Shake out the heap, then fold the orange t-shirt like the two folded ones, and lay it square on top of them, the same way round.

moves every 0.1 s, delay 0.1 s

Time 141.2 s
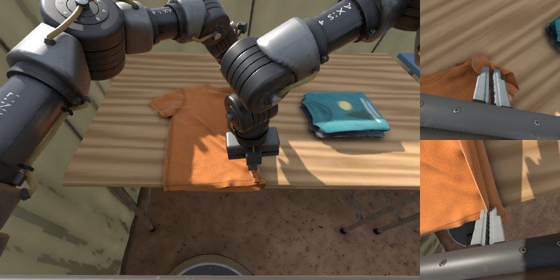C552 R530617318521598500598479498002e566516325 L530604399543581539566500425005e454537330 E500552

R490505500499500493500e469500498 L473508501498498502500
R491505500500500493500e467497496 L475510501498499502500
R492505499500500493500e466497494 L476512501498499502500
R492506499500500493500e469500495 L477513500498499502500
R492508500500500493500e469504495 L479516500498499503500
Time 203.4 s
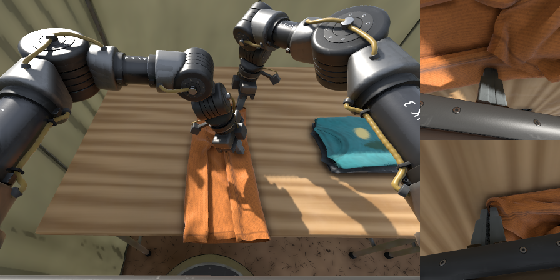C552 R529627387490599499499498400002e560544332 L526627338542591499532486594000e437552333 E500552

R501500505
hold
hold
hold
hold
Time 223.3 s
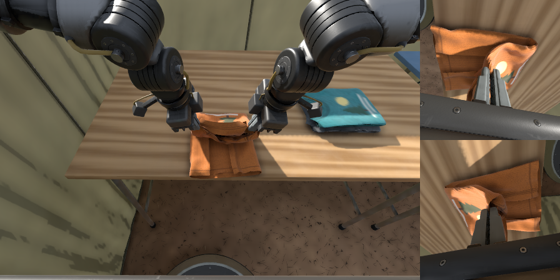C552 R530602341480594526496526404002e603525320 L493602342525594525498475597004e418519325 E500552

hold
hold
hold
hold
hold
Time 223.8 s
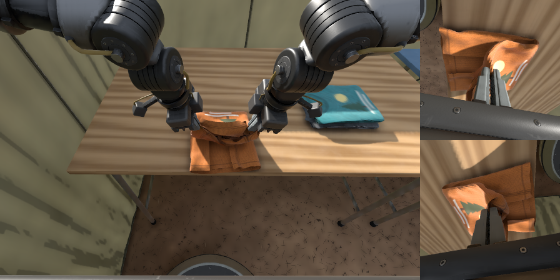C552 R530603341480595526496525403002e603524320 L493603342525594524499475597004e418519324 E500552

hold
hold
hold
hold
hold
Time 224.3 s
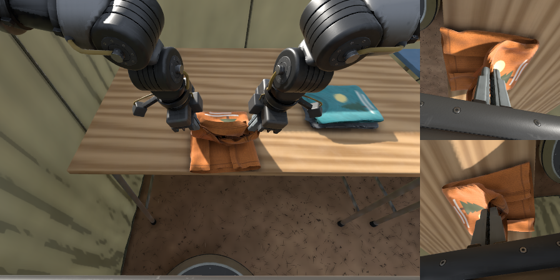C552 R530603341480594526496525403002e603524320 L493603342525594524499475597004e418519324 E500552

hold
hold
R500503497502500500500 L500503497502500500500
R501506494504500500500 L500506493504499500500
R501510491506501500500 L501510490506499500500
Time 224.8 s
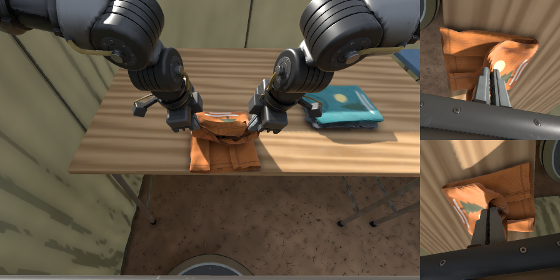C552 R530603340480594526496526404002e603525320 L493603341525593525498474597004e418519325 E500552

R501512490507501500500e494500503 L501512489507499500500
R502515490507501500500e490495502 L501515488508499500500
R502515491507501500500e489496503 L500515489508499500500
R502515490507501500500e487503506 L501516489507499500500
R502516490506501500500e486509508 L501517490506499500500
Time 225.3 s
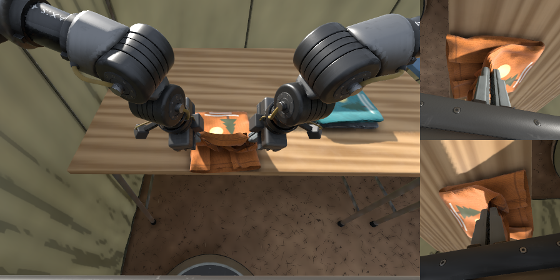C552 R531610336480590538495537407002e600524321 L493609336525590537497463593004e424522327 E500552

R502518492506501500500e481505508 L501518491506499500500
R502519493506500500500e477501507 L501518492506499500500
R501518493506500500500 L500518492506499501500
R501517493505500500500e475506508 L501518492505499500500e530506502
R501515495504501500500e476504506 L501515495504500500500e527501500
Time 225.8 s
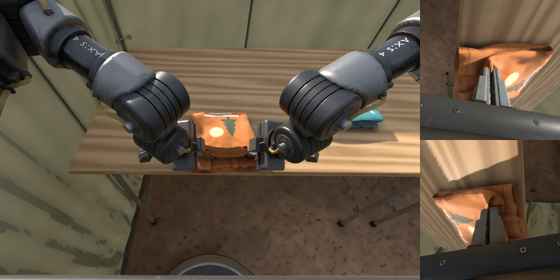C552 R532620331480585548494548413002e588528326 L494620331524585548495452588004e439528329 E500552

R501512497503501499500e480501504 L501511496503500500500e521498500
Re488501502 L500506498e512501500
R500502500 Le504501500
R500500500500500500500
hold
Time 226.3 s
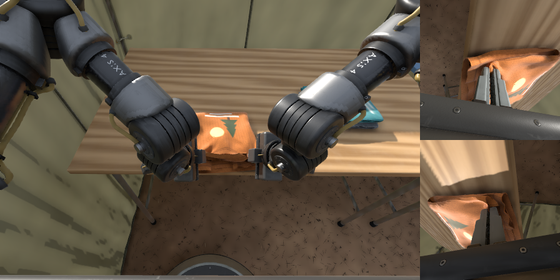C552 R532624330481584551494551414002e582529328 L494624330524583551495449586004e445528329 E500552

hold
hold
hold
R502500500 L498500500
R503500499500500500510 L496500500500500500510
R503500499500500500505 L496500499500500500503
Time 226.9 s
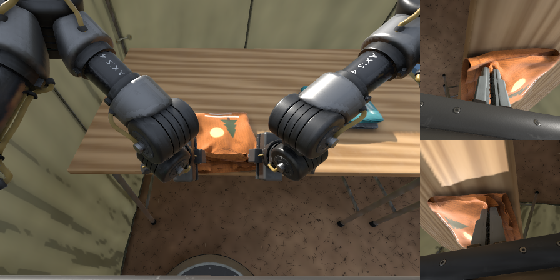C552 R533624330481584551494551414002e583529328 L493624330524583551495449586004e444528329 E500552

R502500499500500500512 L497500499500500500510
R501499500499500500500 L499499499499500500500
R500498500498500500518 L500498499499500500518
R500497500 L500497500499500500500
R500497499499500500511 L500497500498500500506
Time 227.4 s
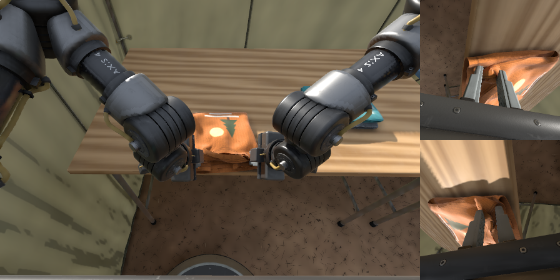C552 R533623330481585550494549413023e585529327 L493623329524584549495450587024e442527329 E500552

R500497498498499500500 L500497499497500500500
R499497498496499500500 L499498498496500500500
R500498497494500500500 L500498496495501501500
R500499495493500500500 L500499495493501501500
R500499493492499500500 L500499493492501500500
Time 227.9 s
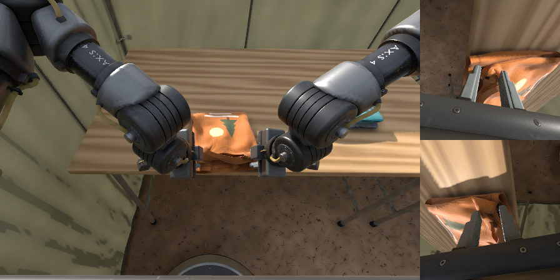C552 R533622328481588543494543410030e590528326 L493622328524588542496457590030e436526329 E500552

R500499491492499500500 L500499492492501500500
R500497491492499500500 L500497491492501500500
R501495491491499500500 L499495491491501500500
R501493491491499500500e513491493 L499492491491501500500
R501490491491499500500e513488492 L498490492491501500500
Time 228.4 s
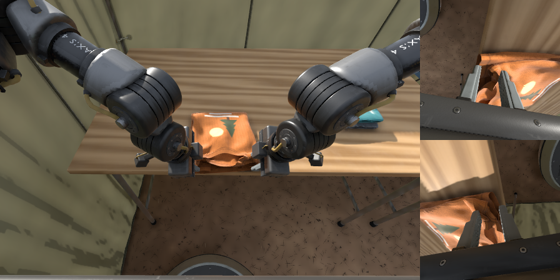C552 R533620324480594529496528404030e597525323 L492620323524593528498472596030e429525328 E500552

R502486494492499500500e514488491 L498487494492501500500
R504483497493499500500e516487489 L496484497493501500500
R506480500494499500500e517485487 L494479500494501500500
R507477501495500500500 L492476503495501500500
R507477502496500500500 L492477504496500500500
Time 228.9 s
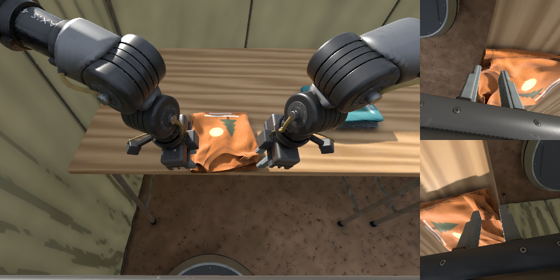C552 R536611322479596517497517401030e605518317 L490611322524596516499483599030e419519325 E500552

R507482502497500500500 L494482503497500500500e487486492
R504489502 L497490502
hold
hold
L499500501
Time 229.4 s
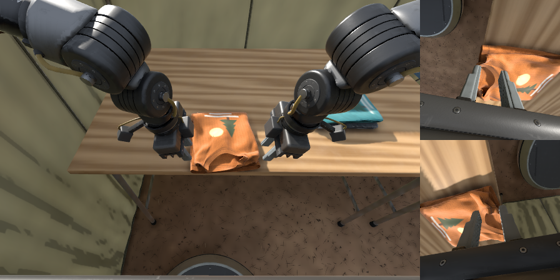C552 R537606323479597514497514401030e608515314 L488606323524596514499486599030e416515323 E500552

R500500500500499500500 L499500500500501500500
R500501500500496500500 L500501500501504501500
R500502501501492499503 L501502501501508501503
R500503502502487499500 L501503502502512501500
R500504503503484499500 L500504503503515501500
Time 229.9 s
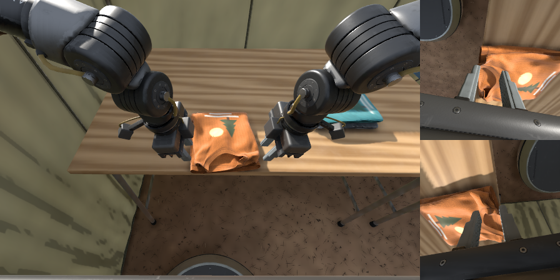C552 R537607323479597514505515401030e608516314 L488607324525596513507485599033e416516323 E500552

R499504502503483498500 L500504502503517502500
R499504502503483498500 L500504502503518502500
R499504502503483498500 L500504502503518502500
R500504503503483499503e502503500 L500504503503517502504
R500504503502482499500 L501504503503517502500
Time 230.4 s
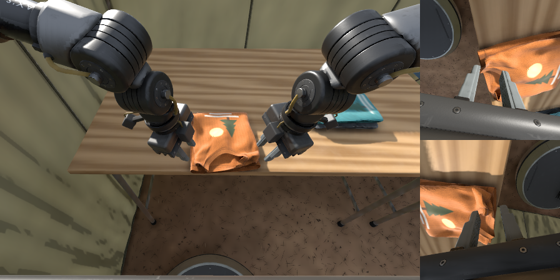C552 R537609325478597512536519409036e609519315 L488609325525596510538480591033e414519324 E500552

R500504503502482498500 L501504502503517502505e501502501
R499504502503483498500 L500504502503517502500e501500500
R499504503503483499500 L500504502504517502500e501501501
R500504503503483499500 L500504502504517501500e500503501
R500504503503483499504 L501504502503517502503e502501501
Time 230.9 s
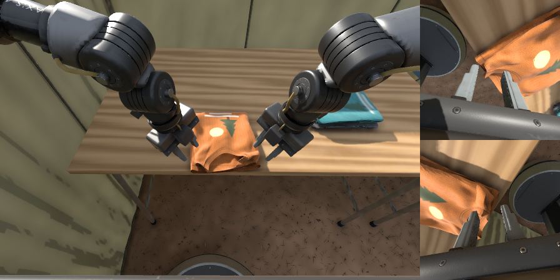C552 R537611326477597509563522425036e610520315 L489611326525597509564477573038e415520324 E500552

R500504502503483498500 L500504502503517502500
R499504502503483498504 L500504503503518502500
R499504502503483499500 L500504503503518502500
R499504502503482499500 L501504502503517502503
R500504503503482498500 L501504502503517501500
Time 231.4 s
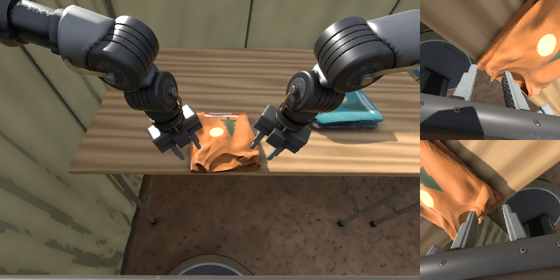C552 R537613327477597507585523453041e610523316 L489613328523597506586477545044e416521325 E500552

R500504503503483498503 L500504502503517501500
R499504503502483498500 L499504502503517502500
R499504502502483499500e497499501 L500504502503517502503
R500504502503483499500 L501504503503517502500
R500503502503483499500 L501503503503517502500
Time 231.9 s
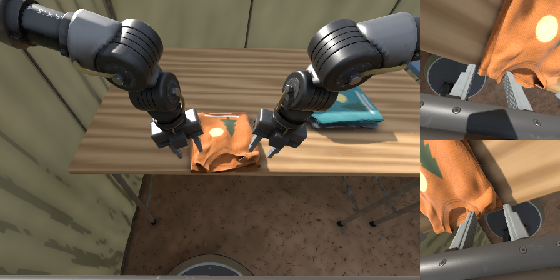C552 R536615329478597504596522483044e608523318 L489615329522597504596478515047e417522326 E500552

R500503502503485498500 L500503502503514501500
R500503502502489499503 L500502501502511501500e504497500
hold
hold
R501500500500500500500 L500500500500500500500
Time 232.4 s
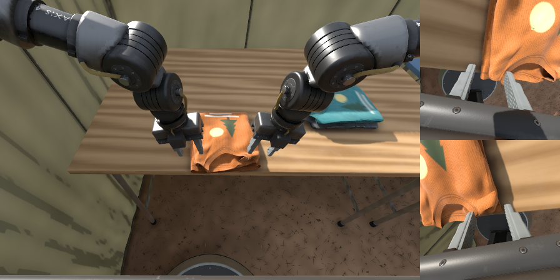C552 R536617330479598504598521499047e607524318 L489616330521598503598479499047e419522326 E500552

hold
hold
hold
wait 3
R499499499
hold
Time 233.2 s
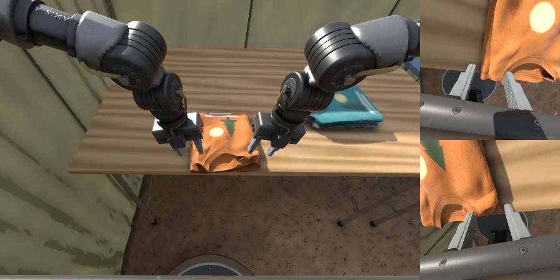C552 R537616330479598504598521499047e607524318 L489616330521598503598479499047e419522326 E500552

R500499500
hold
hold
R500502500500500500497 L501503500
R500505500500500501496 L502505500
R500508500 L503508500
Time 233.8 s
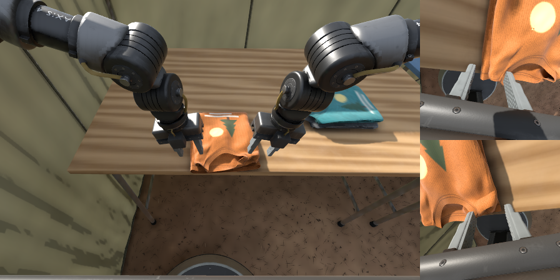C552 R537617330479598503598521499043e607525318 L490617330521598503598479499047e420523326 E500552

R501510501500500502500 L503510500500500499500
R501510501500500502500 L503511499
R500510501500500502497 L503509499
R499509500 L502508500500500499500
R500508500500500501500 L501508500
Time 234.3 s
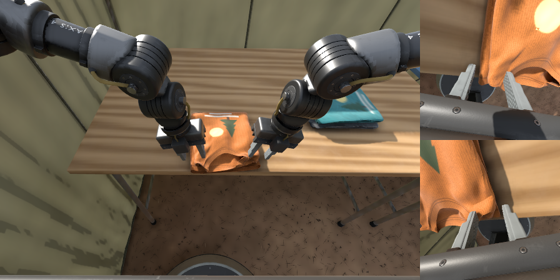C552 R537622330476597503597524499040e609530319 L491622330522598503598478499047e420527328 E500552

R500507500500500501500 L500508500
R500507500 L500508500
R500507500 L500507500
R500507500 L500506500
R500506500 L500506500
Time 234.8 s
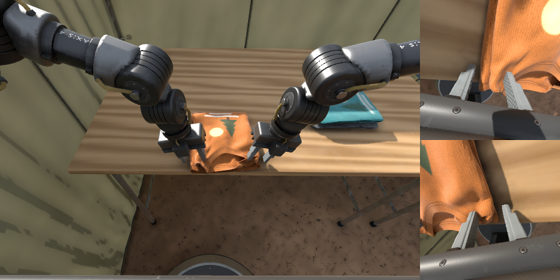C552 R537626330475597503597525499040e609533319 L491626330522597503597478499047e420530329 E500552

R500505499 L500506500
R500504499 L500504499
R500503500 L500503499
R500502500
R500501500
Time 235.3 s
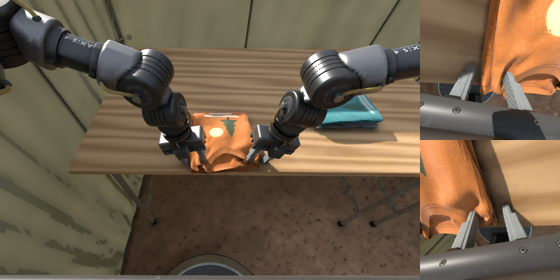C552 R537628330475597504597525499040e609535320 L491628330522597503597478499047e421532329 E500552

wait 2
R499501500500500501497 L501502500500500499495
R498501500500500502494 L502502500500500498491
R498501500500500503500 L503501500500500497500
R498500500500500503497 L503501500500500497496
R498501500500500503500 L504501500500500496500
